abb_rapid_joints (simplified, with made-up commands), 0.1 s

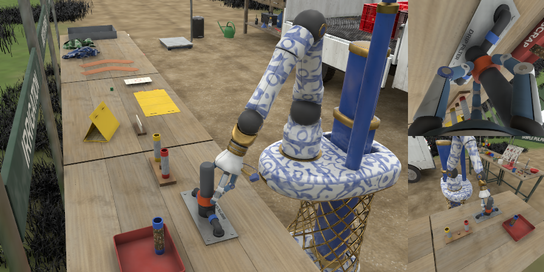R joints -52 16 -26 131 -18 9 40, 463 174 69, 45 6 -89, 89 8 45, 47, tips 0 -13 147, 36 20 147, -33 21 148. Torso joints 466. Base. Camera 764 1032 743, -26 -85 -46, -95 30 0
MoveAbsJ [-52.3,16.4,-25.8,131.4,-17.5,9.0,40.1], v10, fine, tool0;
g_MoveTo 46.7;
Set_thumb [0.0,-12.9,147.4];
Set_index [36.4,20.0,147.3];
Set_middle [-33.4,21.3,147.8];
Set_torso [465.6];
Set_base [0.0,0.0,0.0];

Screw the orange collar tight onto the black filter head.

MoveAbsJ [-69.3,23.0,-39.5,125.6,-15.5,17.6,60.3], v800, fine, tool0;
g_MoveTo 32.3;
Set_thumb [0.0,-14.3,145.9];
Set_index [29.6,18.4,146.3];
Set_middle [-33.3,17.8,146.3];
Set_base [0.1,0.1,0.0];
